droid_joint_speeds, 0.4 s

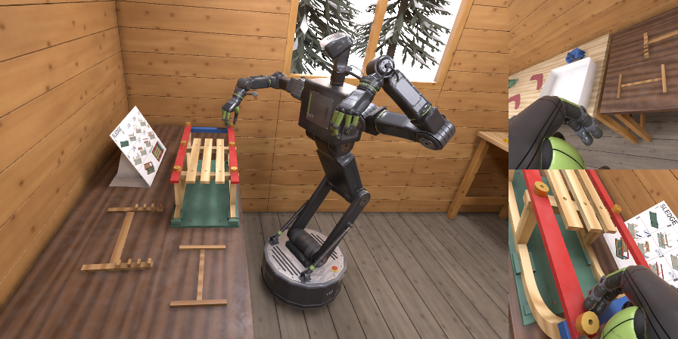R joints 111 107 -110 126 83 -57 2, 347 -402 221, -1 -1 -100, 95 31 -1, 30, tips 15 24 124, 24 69 125, 6 70 125, -10 40 66, -21 39 59. L joints 155 82 -109 114 92 -100 38, 362 400 481, 1 1 -100, -99 -17 -1, 33, tips 16 -23 124, 24 -71 126, 7 -71 125, -10 -40 66, -21 -39 60. Torso joints 458. Base. Camera 1078 1041 831, -47 -74 -48, -87 50 7

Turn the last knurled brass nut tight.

[-0.04, -0.40, -0.04, -0.72, 1.32, -0.47, -2.35, 0.68, 0.000, 0.000, 0.000, 0.000, 0.000, 0.000, 0.000, 0.000, 0.000, 0.000, 0.000, 0.000, 0.000, 0.000, 0.000, 0.00, 0.00, 0.00, 0.00, 0.00, 0.00, 0.00, 0.66, 0.000, 0.000, 0.000, 0.000, 0.000, 0.000, 0.000, 0.000, 0.000, 0.000, 0.000, 0.000, 0.000, 0.000, 0.000, 0.000, 0.000, 0.000, 0.000]
